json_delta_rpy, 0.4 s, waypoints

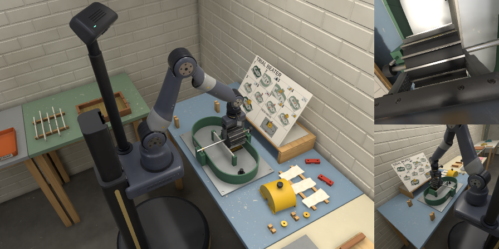R 463 -46 120, 0 0 -100, -100 -1 0, 87. Base. Camera -162 -988 1212, 28 69 -67, 90 -43 -7

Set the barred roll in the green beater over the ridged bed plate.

{"arm": {"position": {"x": -0.4, "y": 0.2, "z": -5.8}, "grip": 0.70}}
